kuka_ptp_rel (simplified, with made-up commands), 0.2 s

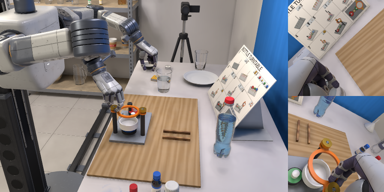R joints 107 16 -114 134 70 -97 151, 382 -71 143, 0 0 -100, 84 -54 0, 25, tips 15 25 124, 25 65 126, 6 66 126, -10 41 56, -22 41 51. L joints 58 81 -63 129 57 -61 46, 470 309 152, 0 0 -100, -99 14 0, 14, tips 15 -26 124, 15 -68 126, 6 -43 74, -9 -40 66, -21 -39 59. Torso joints 645. Camera 632 -1004 689, -13 88 -46, 99 14 0

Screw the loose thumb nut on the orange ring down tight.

R: PTP_REL {A1 3.29, A2 7.72, A3 -4.95, A4 5.75, A5 -13.88, A6 13.34, A7 -20.96}
R: GRIP(38.6)
R: SET_thumb({thumb_x 0.1, thumb_y -4.0, thumb_z 0.0})
R: SET_index({index_x -0.5, index_y 8.5, index_z -0.9})
R: SET_middle({middle_x 0.0, middle_y 4.1, middle_z 0.1})
R: SET_ring({ring_x 0.2, ring_y -0.6, ring_z 4.1})
R: SET_little({little_x -0.4, little_y -1.0, little_z 3.1})
L: PTP_REL {A1 0.03, A2 0.05, A3 0.03, A4 0.00, A5 0.09, A6 0.01, A7 -0.05}
L: GRIP(14.4)
